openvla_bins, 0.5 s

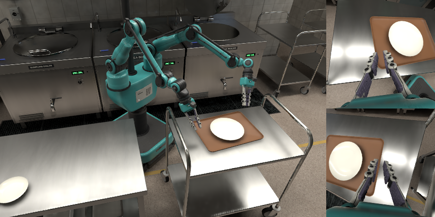R 193 100 1348, 42 88 23, -90 44 -5, 17. L 536 -36 1528, -7 100 -3, -90 -7 -44, 17. Camera 1699, 0 -79 -61

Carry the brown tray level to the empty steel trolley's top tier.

124 117 125 128 128 128 37 125 117 125 128 128 128 37
